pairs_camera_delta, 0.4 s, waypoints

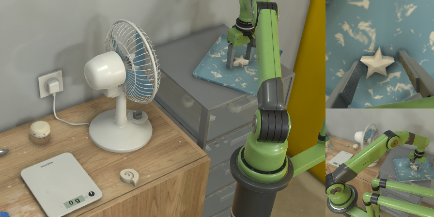R 266 -162 1900, -5 78 63, -83 32 -46, 75. Camera 1205, 5 -78 -63

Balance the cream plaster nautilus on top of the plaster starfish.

position x=+1 y=-37 z=-34
